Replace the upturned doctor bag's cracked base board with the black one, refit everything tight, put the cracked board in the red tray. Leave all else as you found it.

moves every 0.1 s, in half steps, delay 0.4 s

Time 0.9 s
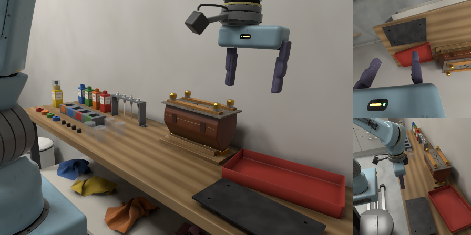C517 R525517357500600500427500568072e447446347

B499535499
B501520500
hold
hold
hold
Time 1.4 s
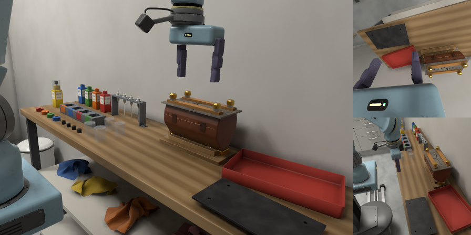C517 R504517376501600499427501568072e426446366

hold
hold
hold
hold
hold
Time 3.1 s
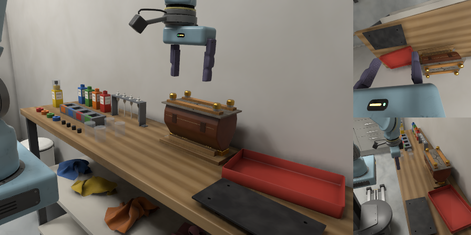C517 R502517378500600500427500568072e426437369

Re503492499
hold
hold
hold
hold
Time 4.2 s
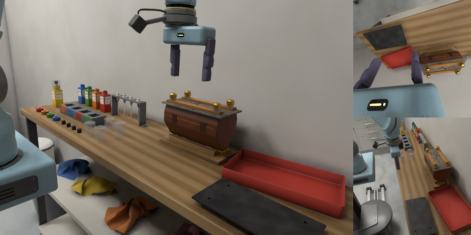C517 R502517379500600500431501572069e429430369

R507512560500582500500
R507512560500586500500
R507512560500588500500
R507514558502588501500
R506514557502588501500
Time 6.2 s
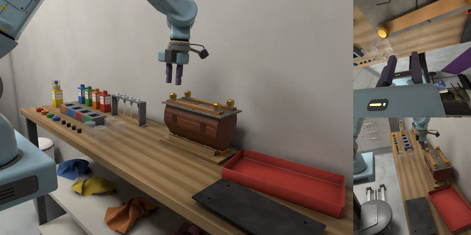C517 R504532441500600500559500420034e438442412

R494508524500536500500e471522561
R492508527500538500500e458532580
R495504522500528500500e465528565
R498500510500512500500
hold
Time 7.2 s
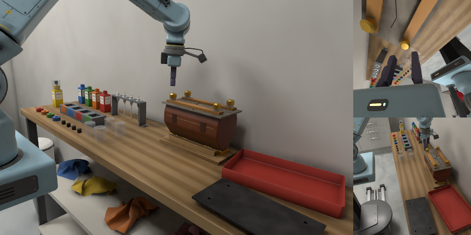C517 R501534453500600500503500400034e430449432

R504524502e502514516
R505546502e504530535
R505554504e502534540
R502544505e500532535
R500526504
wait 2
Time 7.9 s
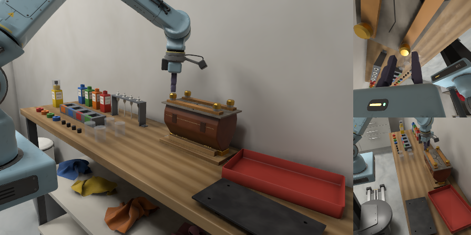C517 R502541453500600500503500400034e430452435

hold
R500500500500500500466
hold
hold
hold
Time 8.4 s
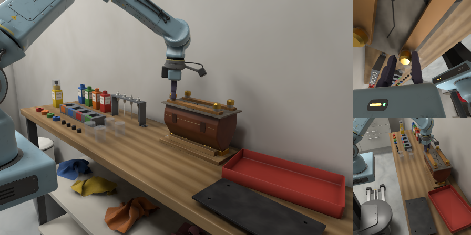C517 R502545454500600500503500400034e431457440

hold
hold
hold
R501500498500494500500
R502500501500486500500e496506509
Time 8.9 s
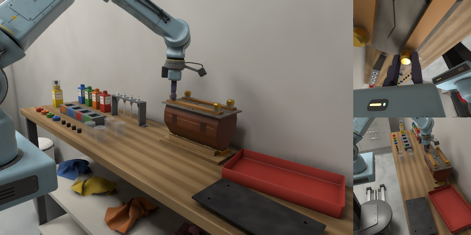C517 R502545454500600500503500400024e431457440

R504500502500458500500
R507500503501430498500
R509500504501412498500
R508500506501398498500
R508500508500388500500
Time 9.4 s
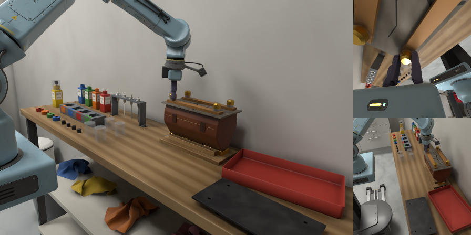C517 R502545454500600500511500401024e430457440

R507500510500384500500
R504500511500382500500
R501498512500382500500
R499498513502384501500
R497498512502384501500
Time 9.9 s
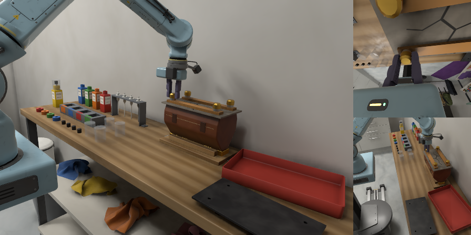C517 R504545456500600500580499439024e436454434

R493498510500384500500
R492498508500384500500
R490498507500384500500
R489498504502384501500
R488498501502384501500
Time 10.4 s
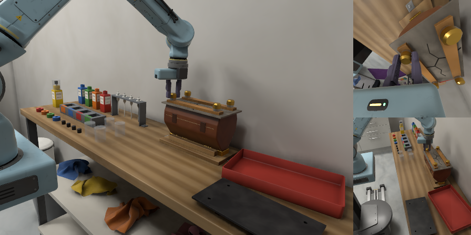C517 R504546459500600500589500545024e443452425

R487498499501382498500
R488498497501382498500
R490498493500384500500
R491498492500384500500
R493498490500386500500
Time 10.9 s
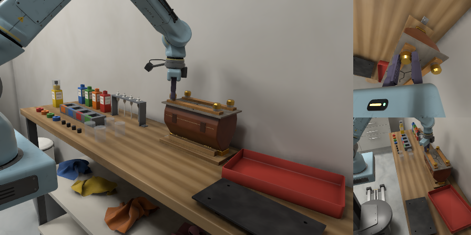C517 R501546461500600500489500599024e447450418

R496498489500388500500
R499498488500388500500e525502463
R501498487500390500500
R503498488500390500500
R505498489500390500500
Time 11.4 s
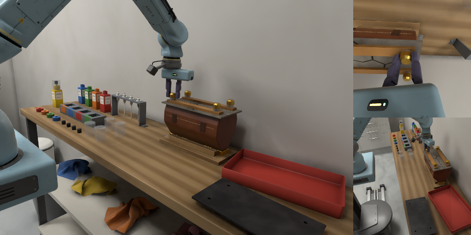C517 R499546459500600500407501536024e452449410

R507496490500390500500
R508496492500392500500
R510496493499392502500
R511496496501394503500
R512496499502396501500
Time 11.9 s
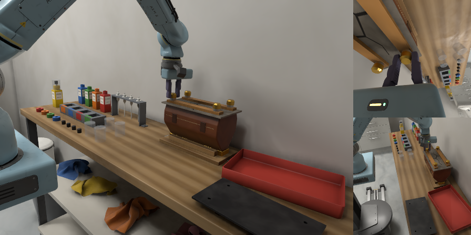C517 R499546456501600499422500437024e458450401

R511496500500398500500e533524471
R508496501500410500500e540532463
R506496501502448501500e526524474
R503496499502484501500
hold
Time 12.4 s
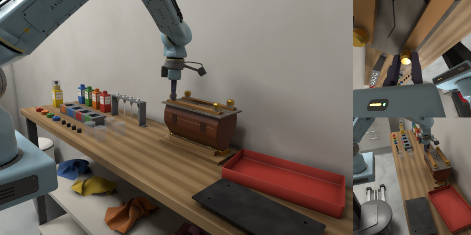C517 R502546455500600499511499401024e464454394

hold
R499496497500506500510
R500496496500518500509
R494498493500552500500e479478513
R489502495500584500500e469472521
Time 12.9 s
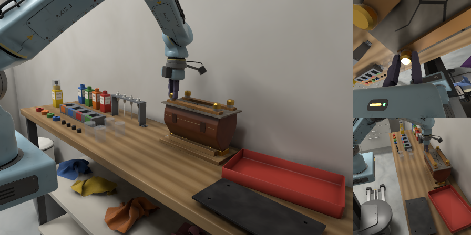C517 R503546455500600500543500410024e470459389

R487500499500600500500
R487500499500602500500
R488502503500602500500
R486500507500606500500
R489500510500606500500
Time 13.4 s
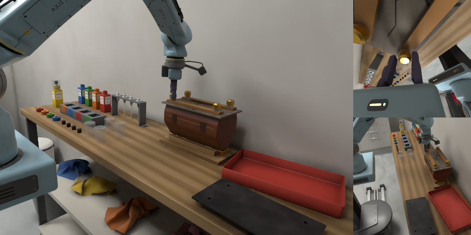C517 R502545454500600500509500400033e466455392

R491500511500608500500
R494500513500608500500
R496500514498608499500
R498500514498610499500
R502500516500610500500
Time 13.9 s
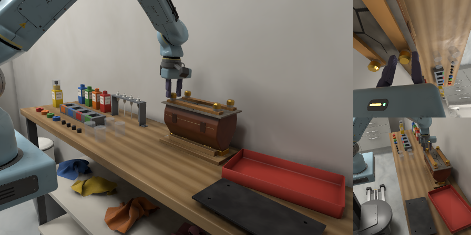C517 R499545455500600500416500446033e459451398

R507500514500614500500
R510500513500614500500
R510500511500614500500e488504527
R512500507500616500500
R514502504499618502500
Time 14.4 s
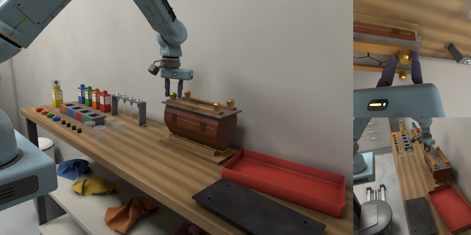C517 R498545459500600500411500545033e453449407

R514500502499618502500
R516500498500616500500
R515500496500618500500
R512500492499616502500
R511500490499616502500
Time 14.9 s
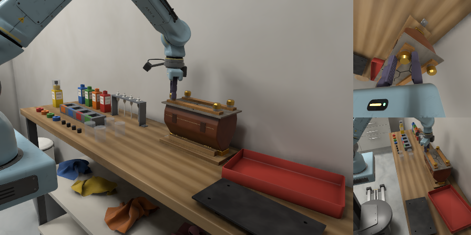C517 R502545461500600500499500600033e449450416

R508502486500616500500
R505502485498616499500
R502500486497618501500
R499500487500616500500e480504522
R496500485500614500500
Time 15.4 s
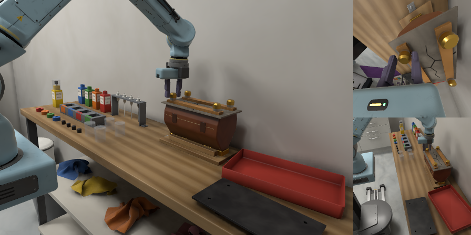C517 R505545460500600500584500554033e445452424

R491500485500616500500
R489502491500618500500
R487502494500618500500
R486500498499614502500
R490500502499576502500
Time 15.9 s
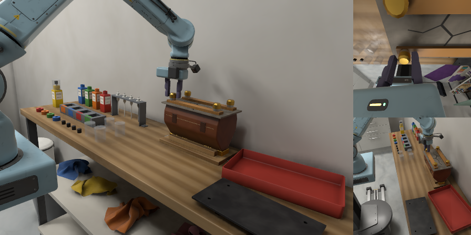C517 R505545456500600500587500450033e438453431

R497500501500530500500
hold
hold
R499500502500494500467
R500500500500484500500e498502504
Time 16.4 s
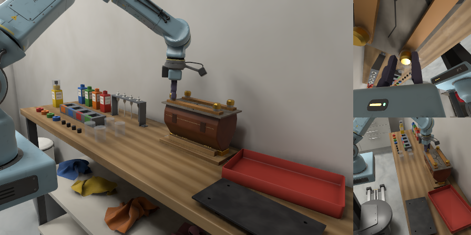C517 R502545454500600500505500400033e430457440

R504500502500456500500
R507500503500430500500
R509500504500414500500
R508500506501400498500
R508500508501388498500
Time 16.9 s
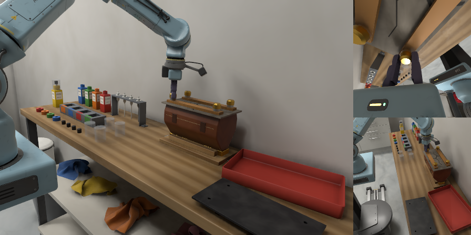C517 R502545454500600500512500401024e430457441

R507500510500384500500
R504500511500382500500
R501500512502382501500
R500500511502384501500
R497500512500384500500
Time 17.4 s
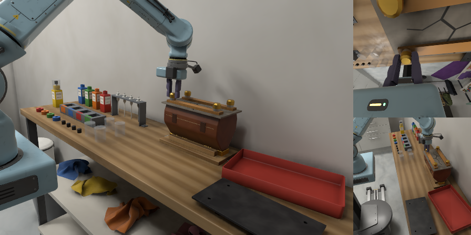C517 R504545456500600500586499449023e436454434

R495500511500382500500
R492500508500382500500
R490498507502382501500
R489498504502382501500
R488498501501384498500
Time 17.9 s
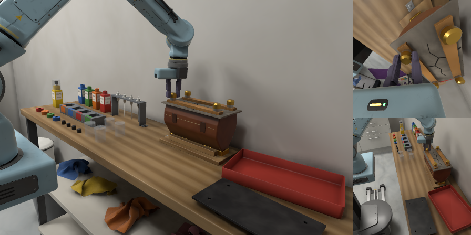C517 R504545459500600499584500554023e443452426

R489498500501384498500
R488498497502382501500
R490498493502382501500
R492498492502384501500
R493498490500386500500
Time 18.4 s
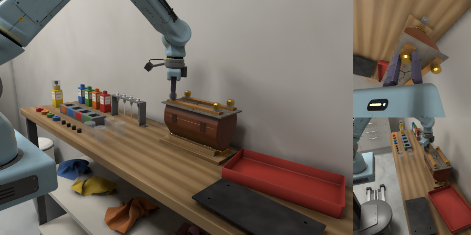C517 R501545460500600499490501599023e447450418

R496498489500388500500
R499498488502388501500e523502462
R500498489502390501500e526504461
R503498488500390500500
R505498489500388500500
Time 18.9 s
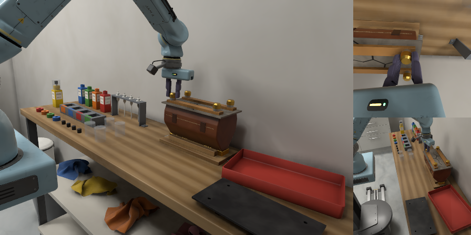C517 R499545459500600499407500536023e452449410

R507498490500390500500
R508498492502394501500
R510498493502392501500
R511498496500392500500
R510498498500396500500
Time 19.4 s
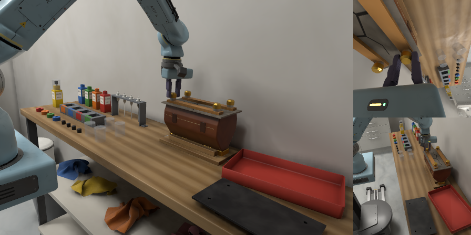C517 R499545456500600499423500437023e458450400

R511498500500398500500e533524471
R508498501500412500500e540532463
R504498500502450501500e526524474
hold
R501498498500498500500
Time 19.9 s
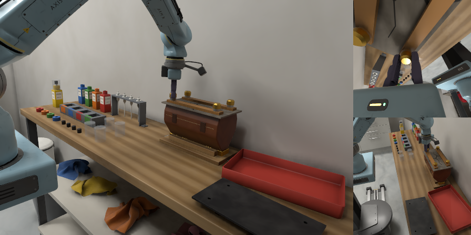C517 R502545455500600499512499401023e464454394

hold
hold
R500498496500506500510
R500498496500518500500
R493498495500552500500e478480515
R489500495500584500500e468472523
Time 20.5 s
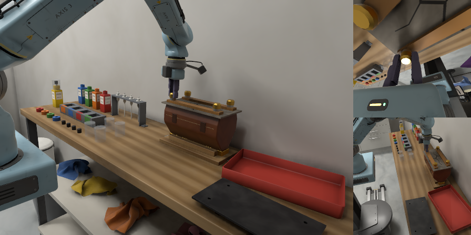C517 R503545455501600500543500410023e470459389

R486500498500598500500e471474522
R487502499500600500500
R488500503500604500500
R488500508500606500500
R489500510500606500500
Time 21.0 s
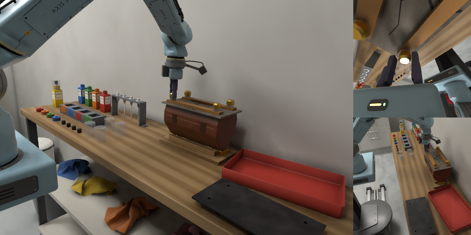C517 R502545454501600500508500400033e466455392

R493500512500606500500
R494500513500606500500
R496500514500610500500
R498500514500610500500
R503500514500612500500
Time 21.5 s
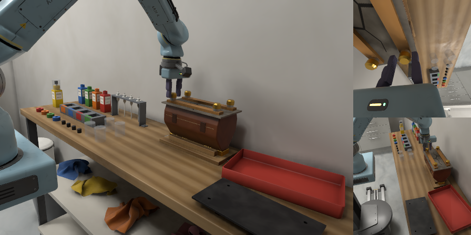C517 R499545455500600500422500438033e459450398

R506500516498610499500
R508500512498612499500
R510500511500616500500
R514500508500618500500e491506526
R515500505499616502500e491508525
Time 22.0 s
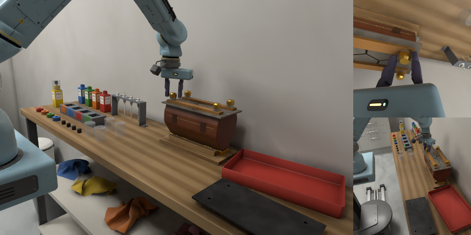C517 R498545459500600500407500536033e453449407

R515502500499616502500
R513502499500616500500
R515500496500618500500
R513500490500616500500
R509500489500618500500
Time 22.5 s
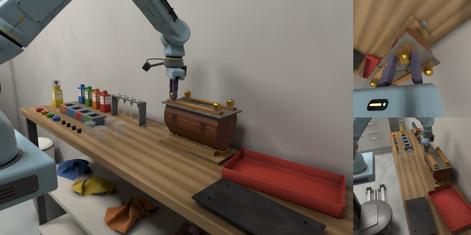C517 R501545461500600500488500599033e449450416

R507500488500618500500
R506500485499618502500
R503502484499616502500
R497502486500616500500
R493500486500618500500e474504524
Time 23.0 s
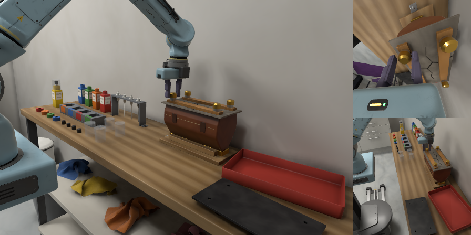C517 R505545460500600500583500555033e444452423

R492500488500616500500e474504526
R490500487499616502500e471508531
R487500494499618502500e469512537
R485502500498614499500e466516538
R490502502498578499500e475514528
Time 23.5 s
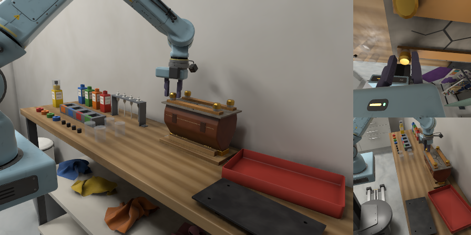C517 R505545456500600500591500459033e438453431

R496500500500530500500
hold
R500500500500500500500
hold
R500500500500498500466
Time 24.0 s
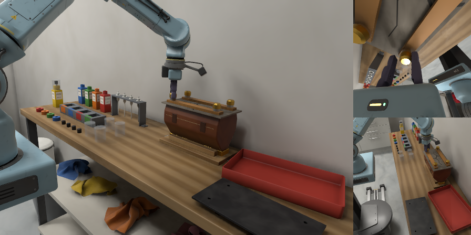C517 R502545454500600500506499400033e430456440

R500500500500496500500
R502500501500490500500e498504505
R504500502500464500500e500504504
R507500503500434500500
R509500504500416500500
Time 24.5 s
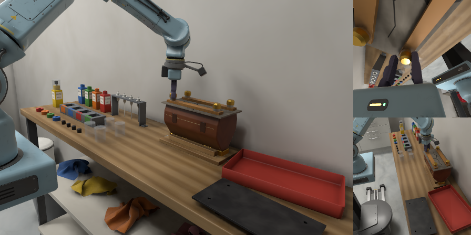C517 R502545454500600500504500400026e430456440

R508500506501402498500
R509500508501390498500
R507500510500384500500
R506498511500382500500
R501498512502384501500
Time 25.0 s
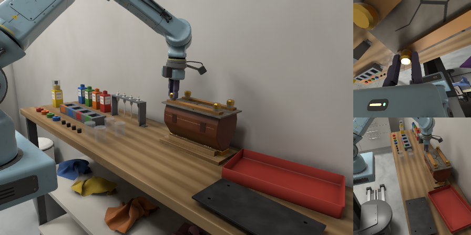C517 R503545455500600499553499415024e433456438

R499498513502384501500
R497498512500382500500
R495498511500380500500
R492498509500384500500
R490498507500382500500
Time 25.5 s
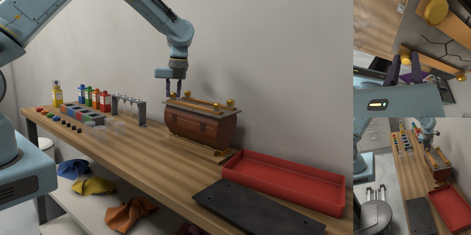C517 R505545457501600500600499497024e440453429

R489498504502382501500
R488498503502382501500
R487498499500382500500
R488498497501384498500
R489498495500384500500e521494463
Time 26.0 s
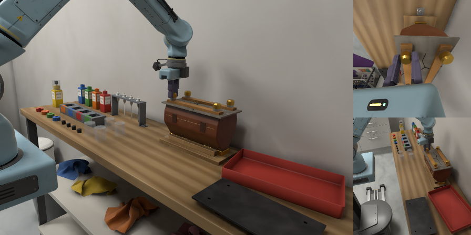C517 R503545460500600499537500593024e445451422

R491498492500382500500
R493498490500386500500
R496498489500388500500
R497498488502388501500
R499498488502388501500
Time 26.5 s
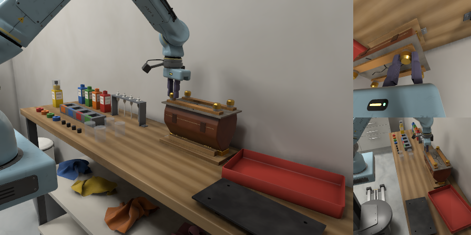C517 R500545460500600499433501574024e450449413

R503498488500390500500
R505498489500388500500
R507496490500390500500
R508496492500392500500
R510496493500394500500
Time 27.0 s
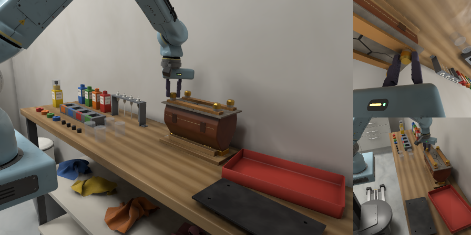C517 R499545457500600500402500478024e455449404

R511496496500396500500
R510496498500398500500
R511496500499400502500e530522472
R509496500499404502500e543534462
R509496500502436501500e533528471
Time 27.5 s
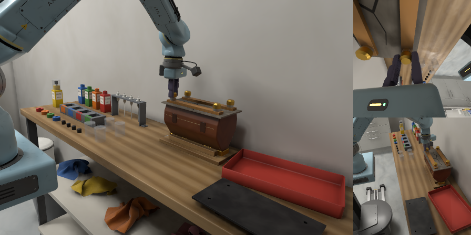C517 R501545455501600500468500405024e461452397

R504498502502478501500e512510488
hold
hold
R499490497
R496476498500502500500
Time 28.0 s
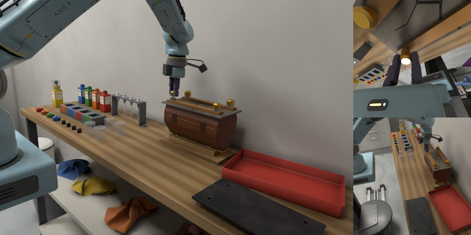C517 R503544455500600500542500409024e469458389

R484462491500516500500
R466458478498532499500
R439472460498542499500
R418498447500548500500
R417532446500554500500
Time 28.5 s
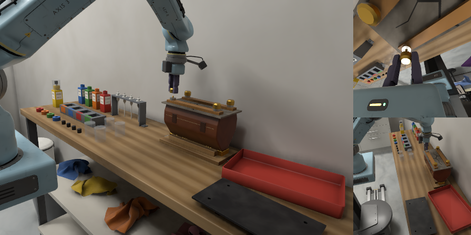C517 R503540455500600500541500409024e468457388

R432560457500558500500
R455586474499556502500
R477600488500552500500
R492608499500548500500e540540544
R495608502500546500500e544548550
